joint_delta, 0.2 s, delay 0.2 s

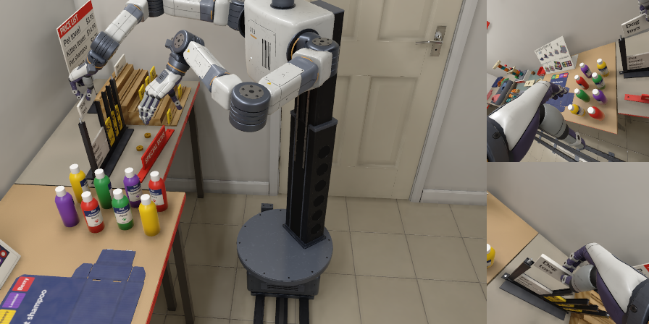R joints 100 45 -106 89 57 -79 83, 658 -322 1091, -2 -9 -100, 81 -58 4, 2, tips 15 38 124, 23 56 126, 7 56 125, -9 40 61, -20 38 55. L joints 89 24 -80 116 56 -98 86, 503 13 1148, 0 0 -100, -100 0 0, 96, tips 15 12 123, 21 -106 124, 4 -106 125, -13 -107 122, -28 -104 102. Torso joints 792. Base. Camera 884 1160 1855, -40 -69 -61, -86 52 -2

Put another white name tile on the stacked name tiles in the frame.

R485497499498488509511498t503523490i498489496m499488494r500500501l500500500 B500500500
